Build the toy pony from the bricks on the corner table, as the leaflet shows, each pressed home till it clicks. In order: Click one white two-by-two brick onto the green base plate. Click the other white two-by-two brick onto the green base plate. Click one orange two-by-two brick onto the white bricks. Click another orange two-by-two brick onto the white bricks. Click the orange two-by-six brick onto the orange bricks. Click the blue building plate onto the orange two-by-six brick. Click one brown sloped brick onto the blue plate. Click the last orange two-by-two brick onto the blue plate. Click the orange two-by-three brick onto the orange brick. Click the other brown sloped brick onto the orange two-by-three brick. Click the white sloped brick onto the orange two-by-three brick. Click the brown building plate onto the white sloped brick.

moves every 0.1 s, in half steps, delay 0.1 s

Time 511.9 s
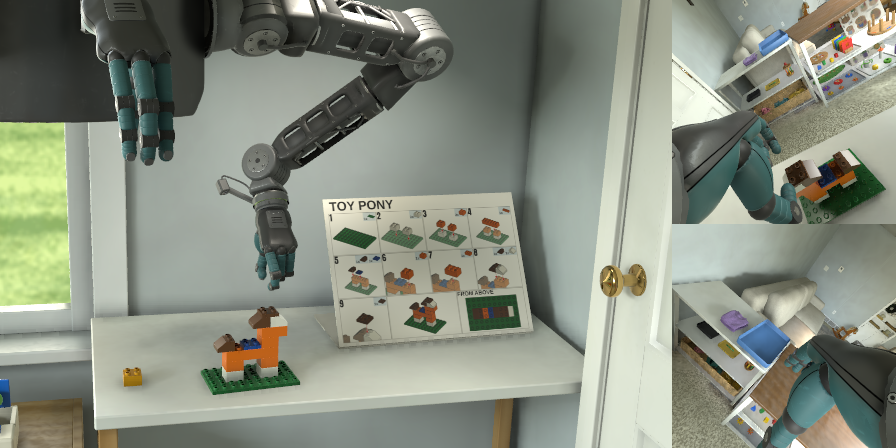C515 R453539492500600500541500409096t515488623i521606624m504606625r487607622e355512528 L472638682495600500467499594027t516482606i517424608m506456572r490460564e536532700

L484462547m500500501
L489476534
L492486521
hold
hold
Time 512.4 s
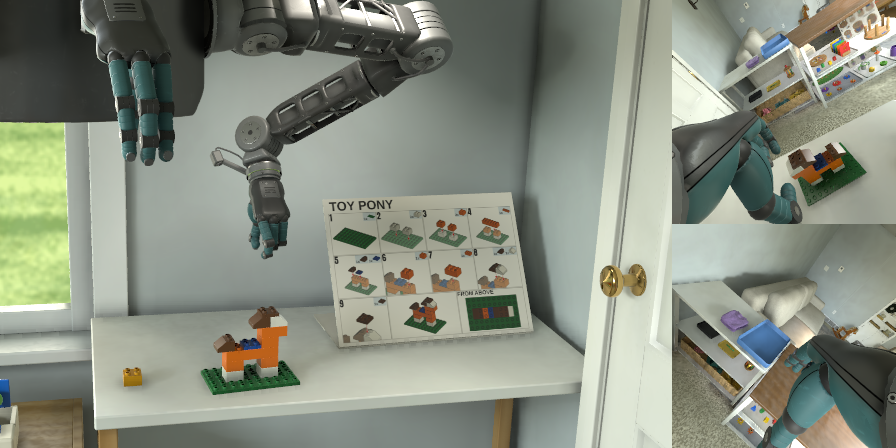C515 R453539492500600500541500409096t515488623i521606624m504606625r487607622e355512528 L468629693495600499467499594027t516482606i516424608m506456574r490460566e536530701

hold
L500500500
hold
hold
hold
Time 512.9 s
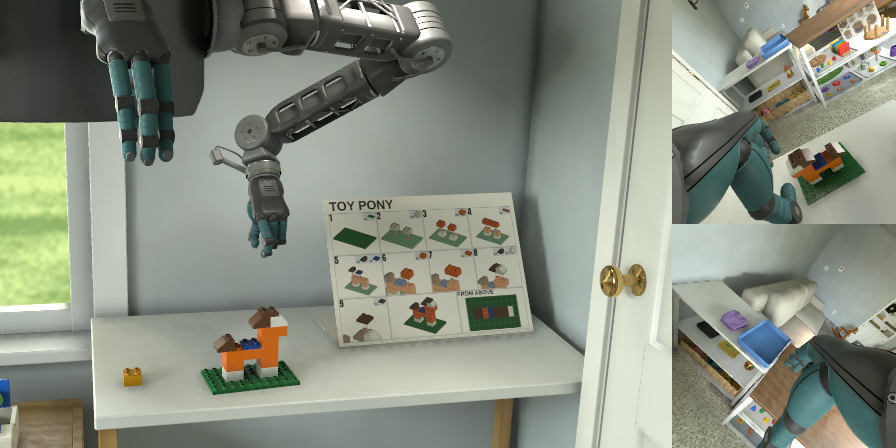C515 R453539492500600500541500409096t515488623i521606624m504606625r487607622e355512528 L468629693495600499467499594027t516482606i516424608m506456574r490460566e535530701

hold
hold
hold
hold
hold
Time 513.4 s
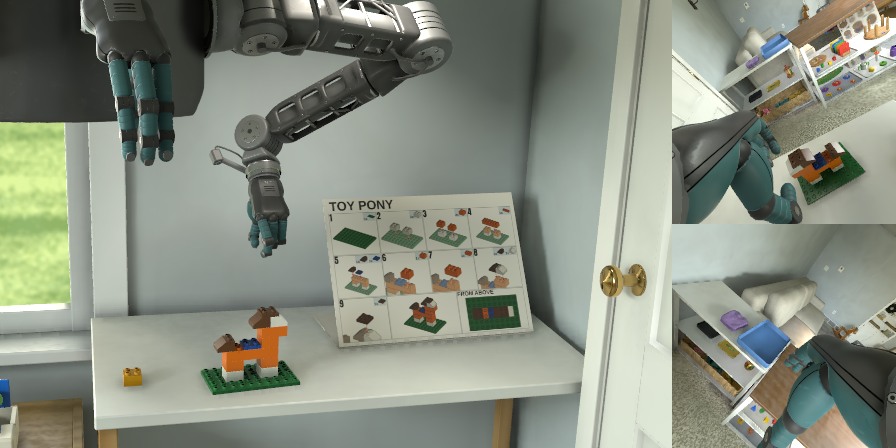C515 R453539492500600500541500409096t515488623i521606624m504606625r487607622e355512528 L468629693495600500467499594027t516482606i516424608m506456574r490460566e535530701

done
